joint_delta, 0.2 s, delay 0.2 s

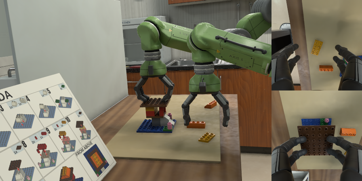R joints -26 23 19 68 126 140 -34, 535 22 110, 0 0 -100, -100 -9 0, 50, tips 19 -33 137, 18 33 136, -18 35 135, -18 -35 135. L joints -16 -34 46 98 125 141 -38, 344 123 74, 0 0 -100, 100 3 0, 99, tips 19 58 147, 18 -58 147, -18 -57 147, -18 58 147. Torso joints 768. Base. Camera 234 1015 366, 35 -92 -20, -94 -34 -8

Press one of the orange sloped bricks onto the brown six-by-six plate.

R508480537510457556483506t500498501i500503501m500501501r500499501 L500500500500500500500501t500500500i500500500m500500500r500500500 B500500500
